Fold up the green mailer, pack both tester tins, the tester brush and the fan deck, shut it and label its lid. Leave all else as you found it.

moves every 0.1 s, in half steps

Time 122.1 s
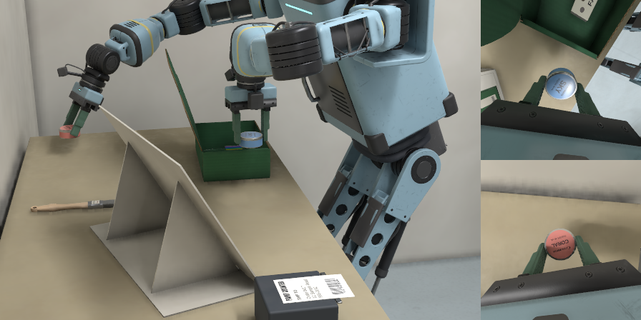C519 R384651747457587475451500587055e463581810 L505635679500600500595500530055e522568605

L478486617500518500500e410498602
L483490616500518500500e423502606
L484494617502516501500e436504606
L489502610502514501500e449508603
L492504586502512501500e465508584
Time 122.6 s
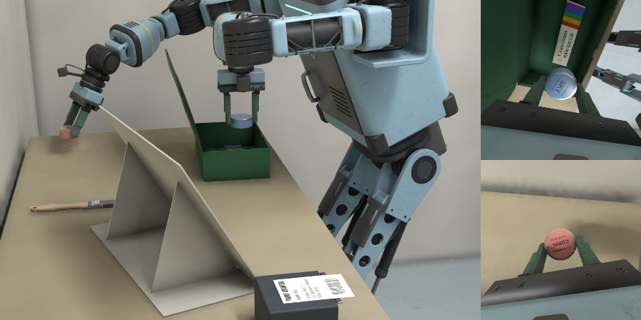C519 R384651747457587475451500587055e463581810 L501633707500600500599500516055e502569634

L493500556502508501500
L498502527
hold
hold
hold
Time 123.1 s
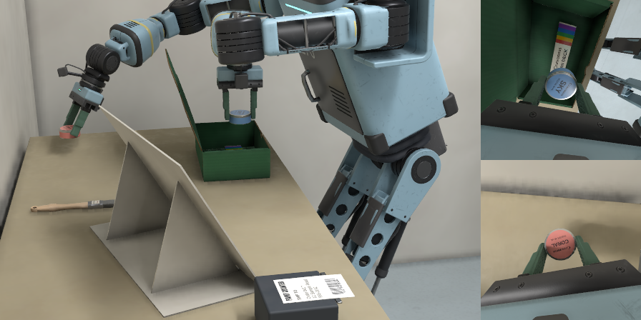C519 R384651747457587475451500587055e463581810 L500633717500600501599500512055e499569641

L496520499
L492544498
L493566496
L495578496
L499580497
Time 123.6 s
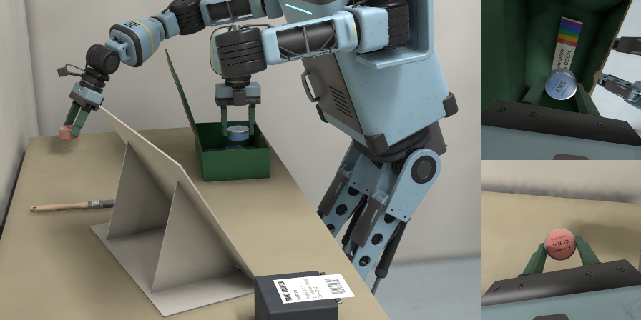C519 R384651747457587475451500587055e463581810 L498646717500600501599500512055e500577641

L500572500
L500554500e501524511
L500536500497500501513e500514508
L500516500e501508504
Le502502501
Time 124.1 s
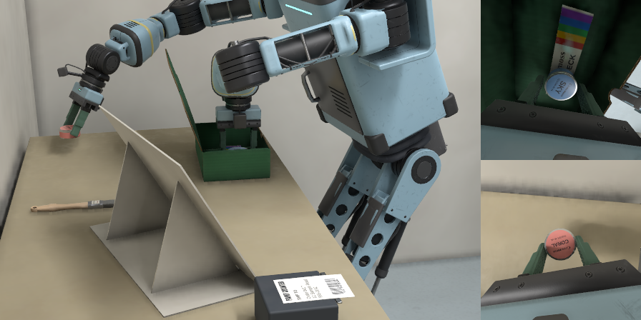C519 R384651747457587475451500587055e463581810 L498659717500600500599501512069e501584643

hold
hold
hold
L500488500
L500472500
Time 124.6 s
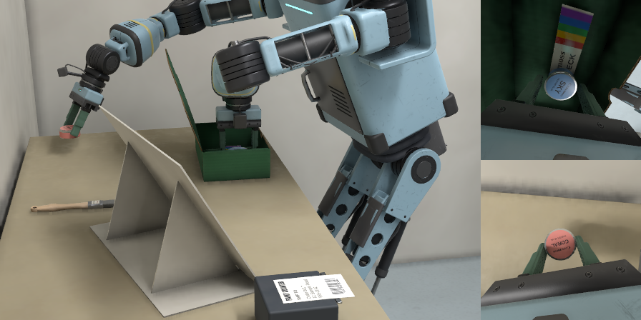C519 R384651747457587475451500587055e463581810 L499659717500600500599500512068e501583643

L500448500
L500430500
L500422500
L500426494503498499500e498454485
L498444453504488499500
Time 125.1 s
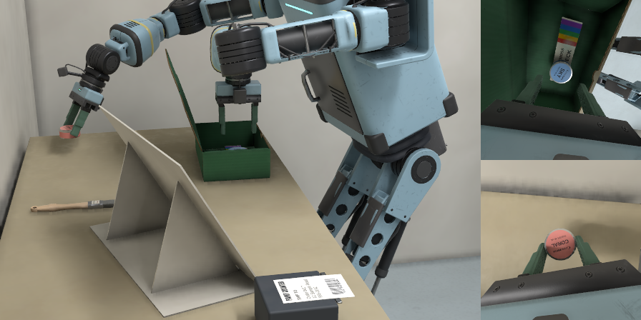C519 R384651747457587475451500587055e463581810 L498641716500600500599500512068e500573640

L498466407504478501500
L495476383506474502500
R501498498 L488476383508472502496
L478474388508470502500
L469472392507466504497e582478406
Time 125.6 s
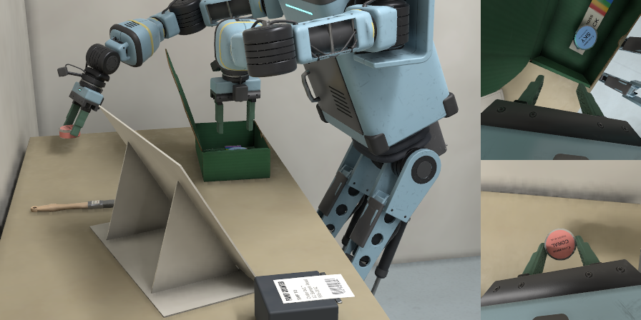C519 R384651747457587475451500587055e463581810 L496633688497600506593501536064e516569611

L455472396507464504500
L443470402506460506500
L426472414508458507500
L411474428508456509495
L402480444507454511500e503492499
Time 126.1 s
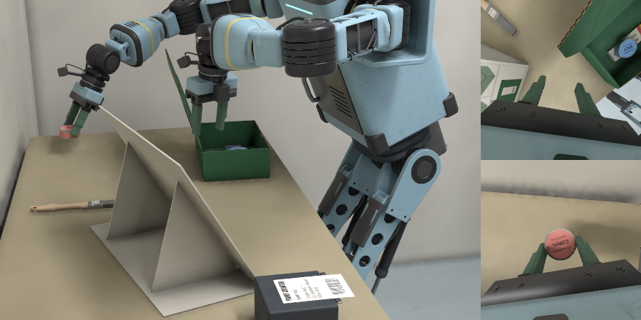C519 R384651747457587475451500587055e463581810 L479625664488599511574502567057e532566597

L394484458505452510496e481492513
L387490473505452512500e464498527
L383500486505452512500e455506536
L384512495504452514500e446510546
L386522504502452513496
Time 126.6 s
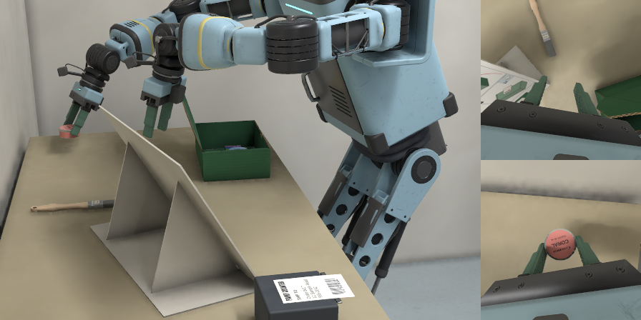C519 R384651747457587475451500587055e463581810 L449623657474596507537503593053e522566605

L388534509500452515500
L393544513500452515500
L404566512500452515500
L415580509498454514500e454542580
L437590493496466511500e469546566
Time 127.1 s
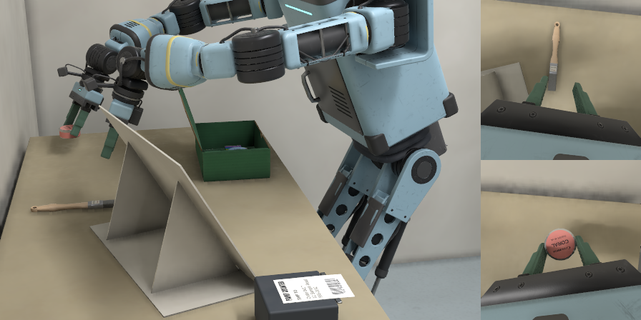C519 R384651747457587475451500587055e463581811 L422638659463593493493505600049e507575624

L457590476498482508500e484550545
L477576472e496544526
L490552480e500528515
L497524491499500502500
L500512500
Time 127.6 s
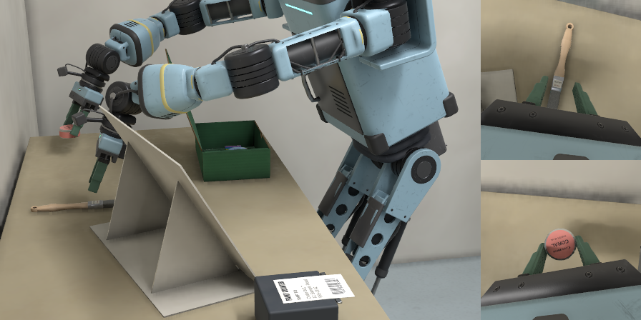C519 R384651747457587475451500587055e463581810 L415654653461591489484505599049e505584631

hold
hold
L501512496
L502524494
L500532494
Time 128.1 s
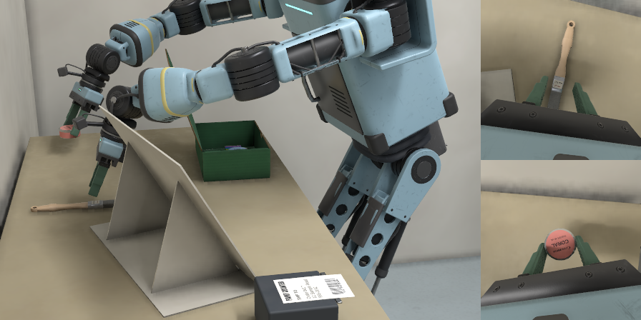C519 R384651747457587475451500587055e463581810 L415656653460591489484505599049e506585632

L499534496
L497532495
L497526497
L498516499
hold
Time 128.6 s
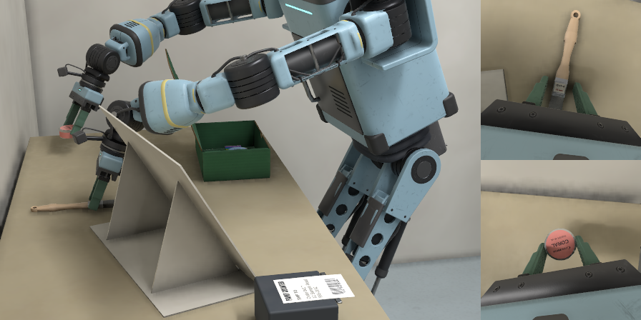C519 R384651747457587475451500587055e463581810 L415664652460591489484505599049e505589634

hold
L500502500500500500463
hold
hold
hold
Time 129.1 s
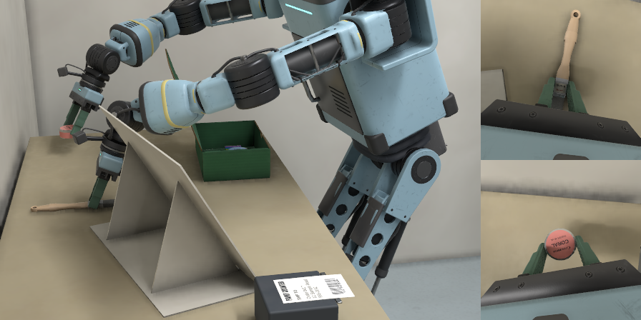C519 R384651747457587475451500587055e463581810 L415664652460591489484505599024e505589634

L501500498
hold
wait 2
L501486504
L501468509
L500444513
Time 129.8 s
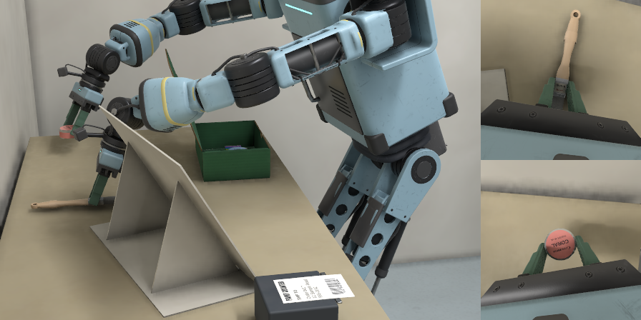C519 R384651747457587475451500587055e463581810 L415661652460591489484505599024e506588633

L502426520501504498500e497456482
L510410537501518498500e499448477
L520404550503534497500e503448470
L543408543504540495500e520450450
L569418526504540495500e534456431
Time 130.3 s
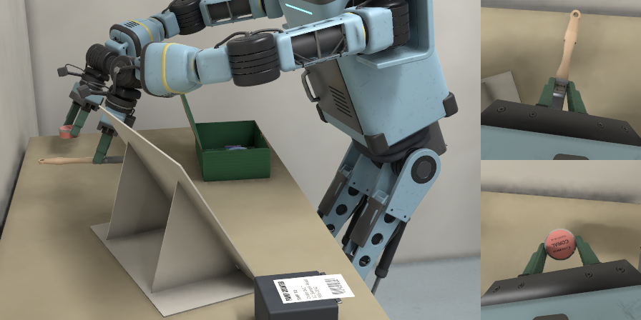C519 R384651747457587475451501587055e463581810 L420638662461592498505504600024e507575625

L590432507503536497500e550462419
L605448493501534496500e562470417
L612460483501530496500e569478419
L614472477502526494500e576486423
L614482471501524496500e583490428
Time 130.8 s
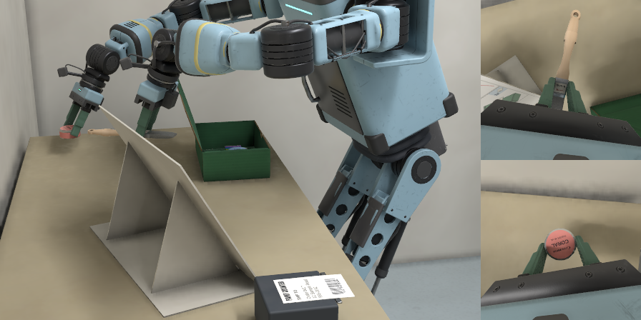C519 R384651747457587475451500587055e463581810 L447624660464593510534503594024e524568603

L615490467501524496500e590492434
L616498463501522496500e597496438
L615502461501520496500
L616510459501518496500
L612512457501516496500
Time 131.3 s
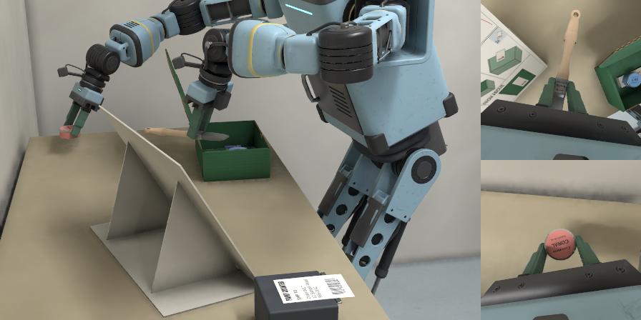C519 R384651747457587475451500587055e463581810 L478623651469593517552501586024e550567588

L612518457501516496500
L605518459501514496500
L581516469499512497500
L553510479499508497500
L524506489
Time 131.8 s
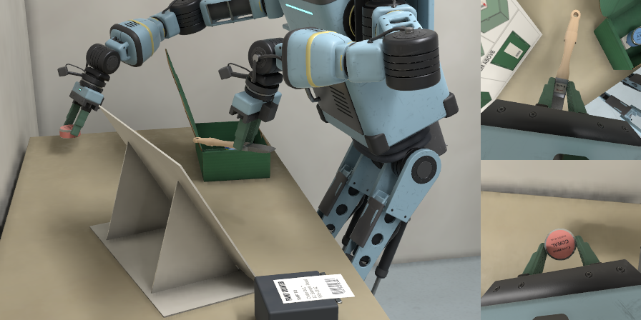C519 R384651747457587475451500587055e463581810 L502627642473594521561500579024e576568583

hold
L500500500
hold
B499500499
B491500494
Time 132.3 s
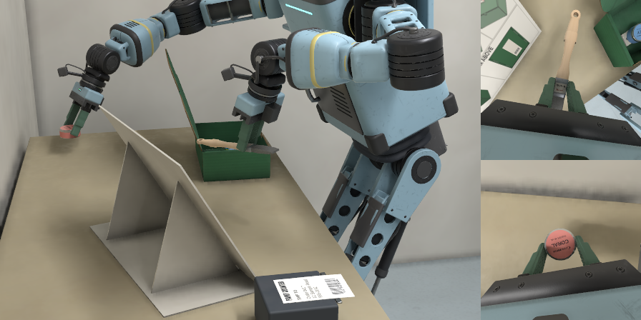C519 R384651747457587475451500587055e463581811 L502627641474594521562500579024e577568583

B477501485
B462502475
L510496503 B450502467
B444502462
B444503462
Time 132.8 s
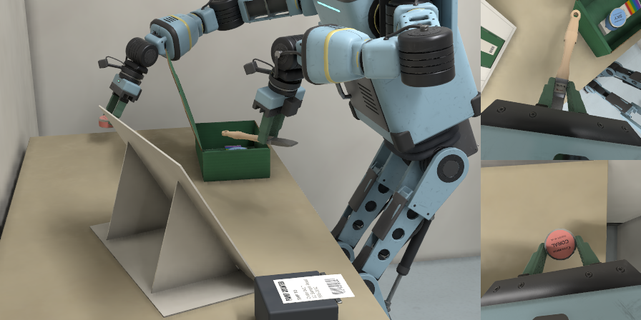C519 R410651774454586480461500592055e491581826 L516627655476594524570500571024e583568588

B451503467
B462502474
B476501483
hold
hold
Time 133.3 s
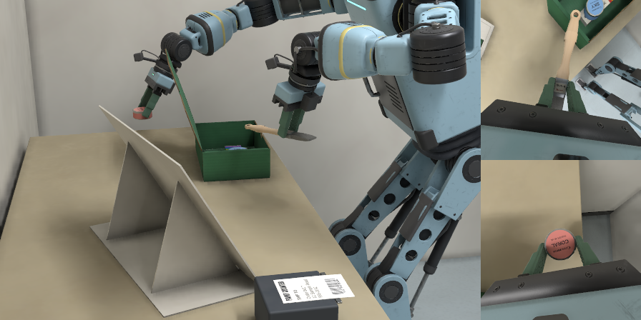C519 R428651788453586483467500594055e517581837 L526627663477594525575500567024e588568592

hold
hold
hold
hold
hold
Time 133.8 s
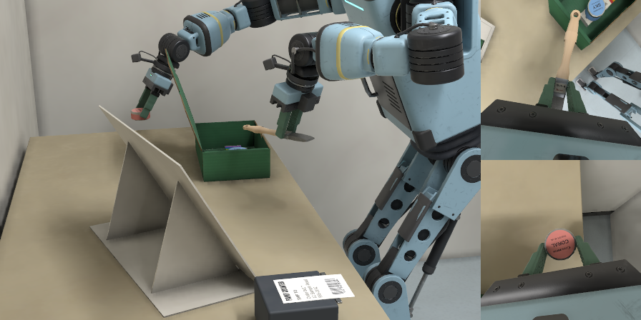C519 R427651788453587483467500594055e516581836 L525627663477594525575500567024e588568592

hold
hold
hold
R517492494500490500500
R536482488500478500500
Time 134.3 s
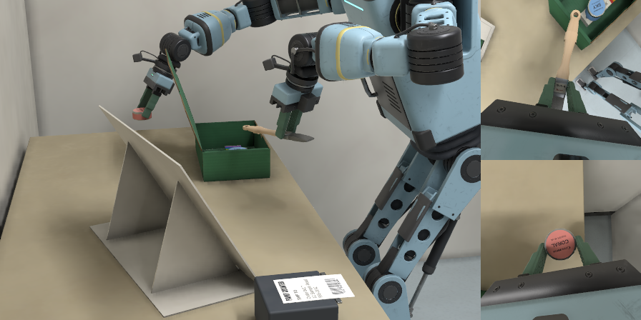C519 R429650787454587481462500593055e516581837 L525627663478594525575500567024e588568592

R564468484500462500500
R591458483500448500500
R604452487500438500500
R610454488500432498500e548474564
R611460480500432498500e540478549
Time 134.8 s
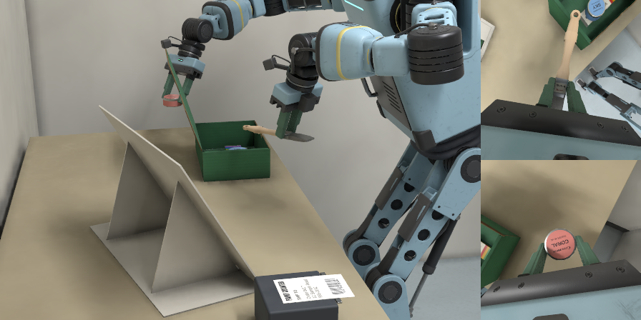C519 R454639783469587461422500562055e527576854 L525627663478594525575500567024e588568592

R609466467500434498500e530484534
R603474450500440498500
R595480433500446500500
R585488418500454500500
R576494409500460498500
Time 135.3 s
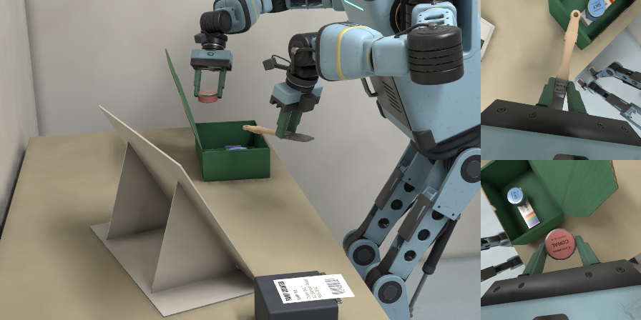C519 R480633767491587451402500517055e530574857 L525627663478594525575500567024e588568592

R569498402500464498500e459502455
R563500397500468500500e454500446
R557500396500474500500e453504438
R551502402500478500500e456508434
R538502424498482500500e466506445
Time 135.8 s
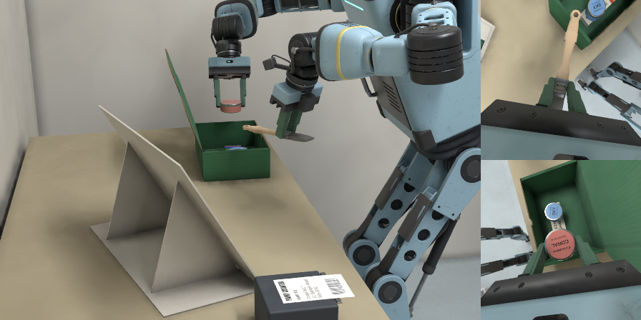C519 R495633741504587451400500491055e518575842 L525627663478594525575500567024e588568592

R525502449498488500500
R511500477
hold
hold
hold
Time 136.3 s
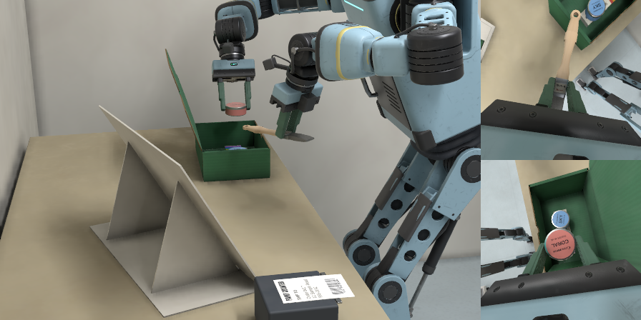C519 R498633736506586450401500488055e516576837 L525627663478594525575500567024e588568592

R497520496500500500508
R495542493
R495566493
R495576493
R496578498
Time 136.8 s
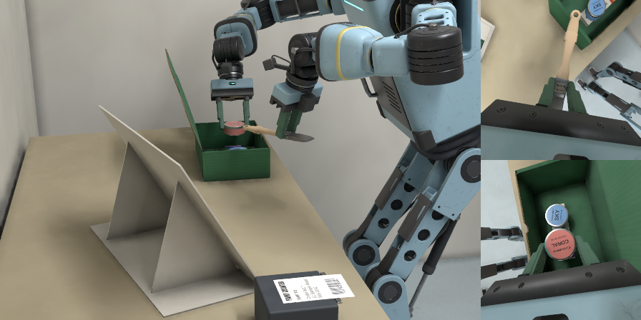C519 R496648734506586450401500488055e515583834 L525627663478594525575500567024e588568592

R498570500e502530486
R500554500
R500536500502500500513
R500520500
R500506500500500500500
